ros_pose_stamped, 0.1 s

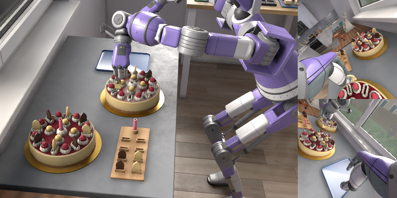R 477 -172 972, 0 0 -100, 94 34 0, 25, tips 15 19 125, 15 75 126, 6 43 74, -10 40 66. L 634 190 947, -1 0 -100, -12 -99 0, 0, tips 15 -36 125, 17 -51 126, 6 -43 67, -10 -41 60. Base. Camera 678 1414 1756, -11 -80 -59, -99 10 4
right_pose: {position: {x: 0.4774, y: -0.1723, z: 0.9724}, orientation: {x: 0.575, y: 0.818, z: -0.001, w: 0.001}}
right_gripper: {position: 0.0249}
right_thumb: {thumb_x: 0.0151, thumb_y: 0.0189, thumb_z: 0.1247}
right_index: {index_x: 0.0149, index_y: 0.0745, index_z: 0.1256}
right_middle: {middle_x: 0.0065, middle_y: 0.0432, middle_z: 0.0743}
right_ring: {ring_x: -0.0102, ring_y: 0.0403, ring_z: 0.0657}
left_pose: {position: {x: 0.6336, y: 0.1905, z: 0.9472}, orientation: {x: -0.998, y: 0.061, z: 0.004, w: 0.001}}
left_gripper: {position: 0.0000}
left_thumb: {thumb_x: 0.0149, thumb_y: -0.0356, thumb_z: 0.1251}
left_index: {index_x: 0.0172, index_y: -0.0512, index_z: 0.1255}
left_middle: {middle_x: 0.0061, middle_y: -0.0435, middle_z: 0.0672}
left_ring: {ring_x: -0.0099, ring_y: -0.0415, ring_z: 0.0600}
base: {forward: 0.0000, left: 0.0000, turn_left: 0.000}

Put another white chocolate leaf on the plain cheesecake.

right_pose: {position: {x: 0.4772, y: -0.1726, z: 0.9723}, orientation: {x: 0.575, y: 0.818, z: -0.001, w: 0.001}}
right_gripper: {position: 0.0246}
right_thumb: {thumb_x: 0.0152, thumb_y: 0.0189, thumb_z: 0.1247}
right_index: {index_x: 0.0148, index_y: 0.0745, index_z: 0.1256}
right_middle: {middle_x: 0.0065, middle_y: 0.0434, middle_z: 0.0738}
right_ring: {ring_x: -0.0102, ring_y: 0.0403, ring_z: 0.0658}
left_pose: {position: {x: 0.6471, y: 0.1397, z: 0.9442}, orientation: {x: -0.999, y: 0.052, z: 0.000, w: 0.000}}
left_gripper: {position: 0.0002}
left_thumb: {thumb_x: 0.0152, thumb_y: -0.0429, thumb_z: 0.1233}
left_index: {index_x: 0.0175, index_y: -0.0487, index_z: 0.1246}
left_middle: {middle_x: 0.0061, middle_y: -0.0435, middle_z: 0.0671}
